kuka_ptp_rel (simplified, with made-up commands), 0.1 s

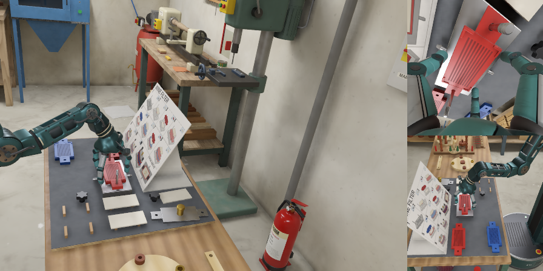R joints -22 18 90 -16 -72 -156, 519 144 56, -1 -1 -100, -100 4 1, 109, tips 0 -66 152, 53 31 153, -53 31 153. Torso joints 697. Base. Camera 304 -897 757, 44 78 -44, 90 -42 14

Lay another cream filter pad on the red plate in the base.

PTP_REL {A1 0.00, A2 0.29, A3 1.55, A4 -0.15, A5 -1.89, A6 -0.06}
GRIP(107.6)
